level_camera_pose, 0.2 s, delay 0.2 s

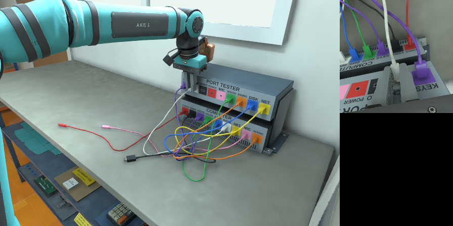R 81 292 768, 13 98 15, -76 0 65, 12. Base. Camera 465, 1 46 89, 100 -1 0
R520573442513598515424500565012 B500500500

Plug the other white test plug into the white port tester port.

R521574442513598515424500565000
